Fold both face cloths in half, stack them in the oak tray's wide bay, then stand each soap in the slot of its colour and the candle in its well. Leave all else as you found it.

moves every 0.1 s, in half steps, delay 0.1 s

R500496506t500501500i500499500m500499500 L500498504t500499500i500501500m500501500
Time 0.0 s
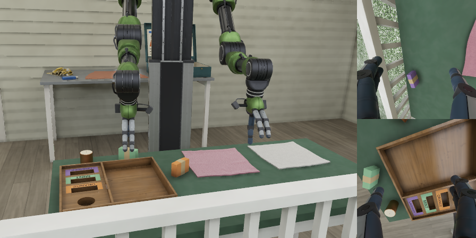C517 R460604534500600500512500401126t500425646i512574647m488574647e452517598 L572595527506588453489548587126t500575645i512426647m488426647e560533625

R508494508502474492500t500509500i500491500m500491500 L502496508500492500500t500491500i500509500m500509500
R524490509503434478500t500512500i500488500m500488500 L509492514504478502500t500488500i500512500m500512500
R545484518506400468500t500511500i500489500m500489500 L517488523506460502500t500489500i500511500m500511500
R567478527510384465500t500510499i500490499m500490499 L526482533510440503500t500489500i500511500m500511500
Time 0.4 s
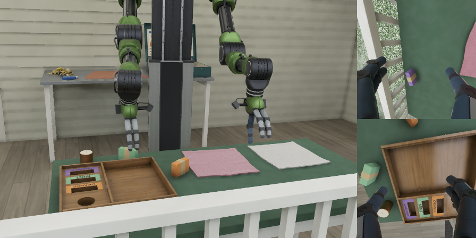C517 R462603534507600502534499406112t500435646i512564647m488564647e453517598 L573595528509588454482547587112t500566646i512436647m488436647e560533625

R584472536515384473500t500511500i500489500m500489500 L532480540510428505500t500489500i500511500m500511500
R592468541517390481500t500511500i500489500m500489500 L536478542512420507500t500489500i500511500m500511500
R596466545515398489500t500512500i500488500m500488500 L538478544510418507500t500489500i500511500m500511500
R596468545514406495500t500511500i500489500m500489500 L538476542511418509500t500489500i500511500m500511500
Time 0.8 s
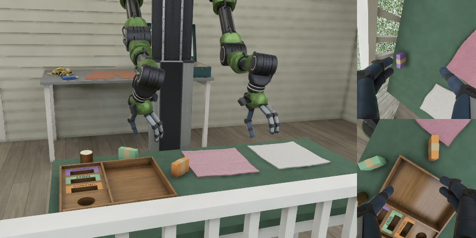C517 R477599540516597520586496449087t500447646i512552647m488552647e461519600 L579592535523592467446540574088t500553646i512448647m488448647e562534626

R598468545508416500500t500511500i500489500m500489500 L538476542509418512500t500489500i500511500m500511500
R598468543504424502500t500511500i500488500m500488500 L538476542509418512500t500489500i500512500m500512500
R598470545500432504500t500512500i500489500m500489500 L538478544507418512500t500489500i500512500m500512500
R596470545496438504500t500504499i500497499m500497499 L538478544505418514500t500496499i500503499m500503499
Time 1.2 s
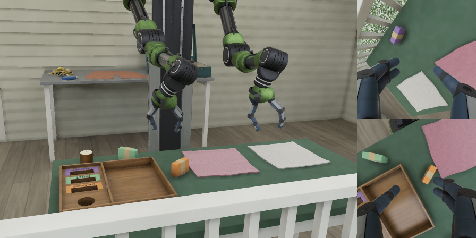C517 R494593547504595530600497498061t500460646i512538647m488538647e473521606 L586588542529595486414532540062t500540646i512461647m488461647e565534628

R596468545492444502500t500514497i500490498m500490498 L538478544503418514500t500487497i500510498m500510498
R594470545488448501500t500504499i500497499m500497499 L538476544501416514500t500497499i500503499m500503499
R594468543488450497500t500513498i500490499m500490499 L538476544499416514500t500488498i500510499m500510499
R592470543488450493500t500496501i500501501m500501501 L536478544497418514500t500502501i500499501m500499501
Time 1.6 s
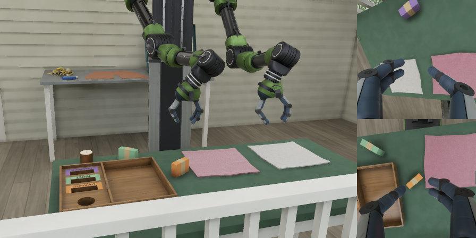C517 R512588554492597524595500532043t500471644i512531646m488531646e482526616 L593584550524597501403524493045t500531644i512469646m488469646e570537632

R592470543487446491500 L538478544495418512500
R592470543487444489500 L538478544495418512500
R592470543489442487500t500497501 L538476544493418510500t500503501
R594468543491440484500 L536476544491418511500
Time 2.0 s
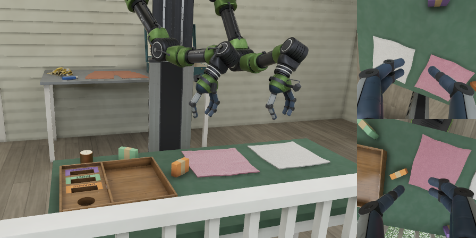C517 R528583561491599514579499561047t500467645i512531646m488531646e487531626 L600581557513599508417516446046t500532645i512468646m488468646e573541639

R592470543493436484500 L536478546490418509500
R592470541493432484500 L538478546488418509500
R590472541493432486500 L536478546488418507500
R588472541493432486500 L536478544488420505500
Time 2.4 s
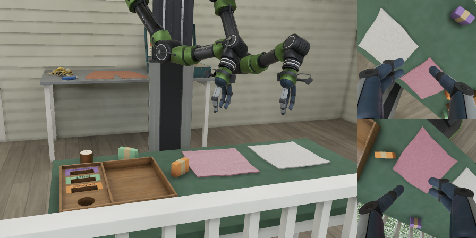C517 R545578568496600507549496587047t500467646i512531646m488531646e490534634 L607577565503600506453507412048t500533646i512468647m488468647e574546648

R578474536491434488500 L530480538490430503500
R562478529492436492500 L524484531492446500500
R539486518492452494500 L513490519494466500500
R517492509496472498500
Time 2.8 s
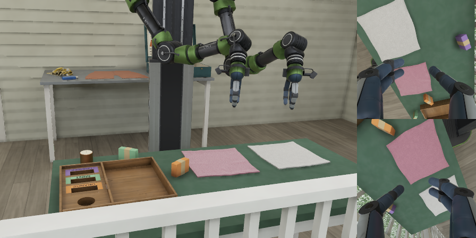C517 R559574574499600501511499599047t500467646i512531646m488531646e492535639 L612574571500600501491501400048t500533646i512468647m488468647e572550656

R504498504498490498500 L500496504
R498498502 L498498502500498498500
hold
hold
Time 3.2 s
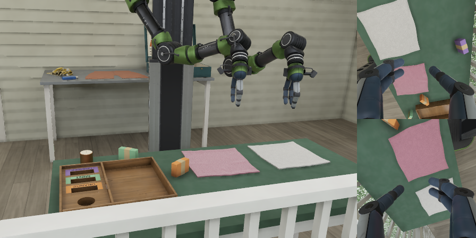C517 R561574574500600500503500600047t500467646i512531646m488531646e492536640 L613574572500600500496500400048t500533646i512468647m488468647e571550657

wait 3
R496496502 L496496504
R494496504 L494496504
hold
hold
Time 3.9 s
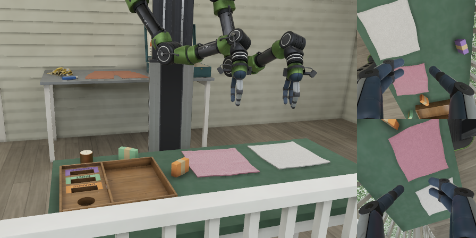C517 R560573574500600500504500600047t500467646i512531646m488531646e492536640 L613574572500600500496500400048t500533646i512468647m488468647e571550658

R498498502
hold
B500500501
B501500509
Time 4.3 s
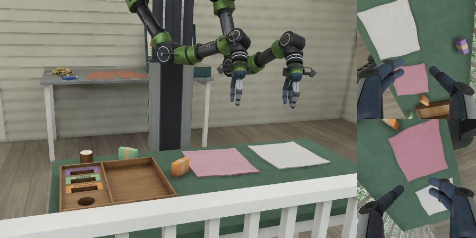C517 R560573574500600500504500600047t500467646i512531646m488531646e491536640 L613574572500600500496500400048t500533646i512468647m488468647e571550658

B503501525
B505502542
B507502555
B508502563
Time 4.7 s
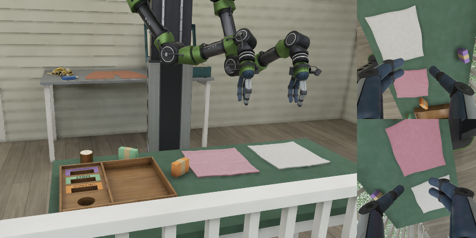C517 R571573579500600500495500600047t500467646i512531646m488531646e496536639 L624573581500600500505500400048t500533646i512468647m488468647e574550662

B509502567
B508503565
B507502558
B505502545
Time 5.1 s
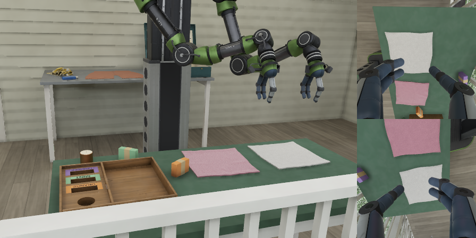C517 R595573593500600500476500597047t500467646i512531646m488531646e509536637 L646574605500600500524500403048t500533646i512468647m488468647e582550674

B504501529
B502500512
hold
hold
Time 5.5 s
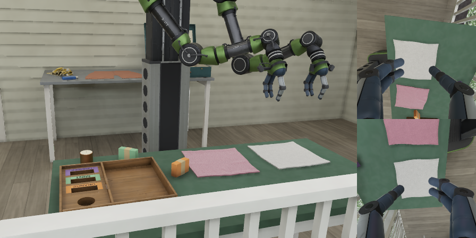C517 R603573599500600500469500595047t500467646i512531646m488531646e516536637 L653574615500600500531500405048t500533646i512468647m488468647e584551681

hold
hold
hold
hold
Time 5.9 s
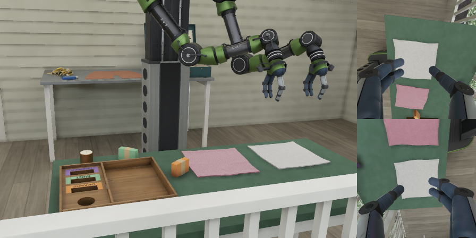C517 R603573599500600500469500595047t500467646i512531646m488531646e516536637 L653573615500600500531500405048t500533646i512468647m488468647e584550681

hold
hold
hold
R496502502 L496502502
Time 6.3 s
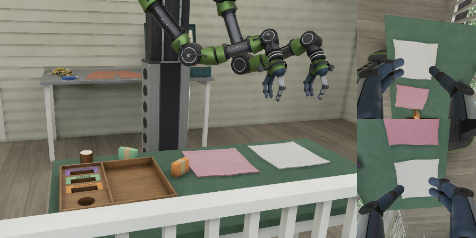C517 R603573599500600500469500595047t500467646i512531646m488531646e516536637 L653574614500600500531500405048t500533646i512468647m488468647e584550681

R498512502e504510498 L498512502e502512498
R498526502e504526498 L498526502e502528498
R498542500e504542498 L498540500e504542498
R498554500e502550498 L498552500e502550500
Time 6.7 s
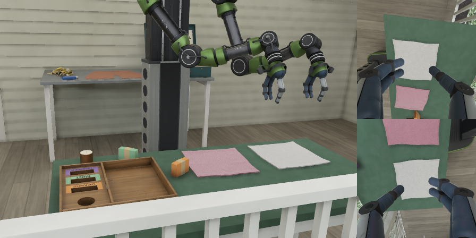C517 R603576599500600500469500595047t500467646i512531646m488531646e516538637 L653577615500600500531500405048t500533646i512468647m488468647e584552681

R496562500e500552500 L498562500e498552500
R496558500e500550500 L496560500e498552500
R496552502e502550500 L496554502e500550500
R498548502e502548498 L496548502e502550498
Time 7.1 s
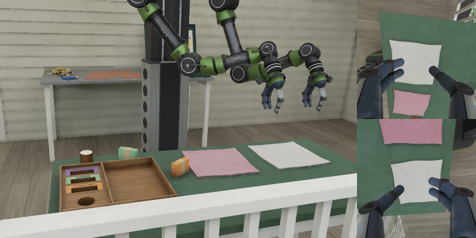C517 R603587599500600500469500595047t500467646i512531646m488531646e515547637 L653587614500600500531500405048t500533646i512468647m488468647e584561681

R498548502e502550498 L498548502e502550498
R498548500e502550498 L498548500e502550498
R496548500e502550498 L498546500e504550498
R496550500e502550498 L496548500e502550498
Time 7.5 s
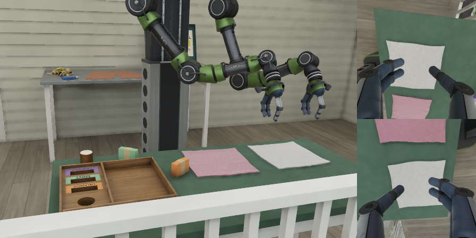C517 R603596599500600500469500595047t500467646i512531646m488531646e515556637 L653596615500600500531500405048t500533646i512468647m488468647e584570681

R496550500e502550498 L496548500e502550498
R498548500e502550498 L496548502e502550498
R498548502e504550498 L498548502e502550498
R498542502e504548498 L498542502e504550498
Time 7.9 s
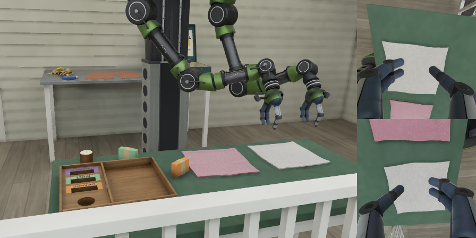C517 R603605599500600500469500595047t500467646i512531646m488531646e515565637 L653605615500600500531500405048t500533646i512468647m488468647e584580681

R498532502e504542498 L498532500e506544496
R498516500
hold
hold
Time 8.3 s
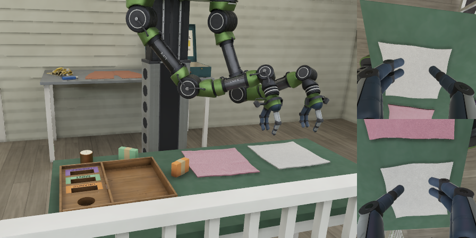C517 R603610599500600500469500595047t500467646i512531646m488531646e516573637 L653611615500600500531500405048t500533646i512468647m488468647e584587681

hold
hold
hold
R496516502 L496516502
R494536502 L496536504
